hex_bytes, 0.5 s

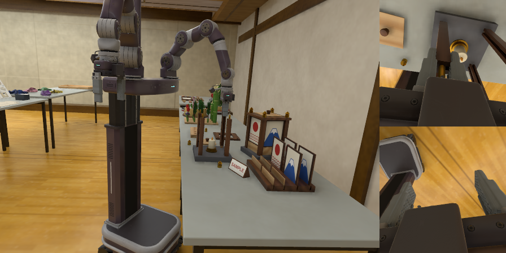R -273 94 817, 0 100 0, -45 0 -89, 94. L 212 210 1320, 1 100 0, 4 0 -100, 21. Base. Camera 443, 1 22 98, 100 -5 0

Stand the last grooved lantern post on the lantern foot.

8008008008008008000008017FE893800800800FF6800800800
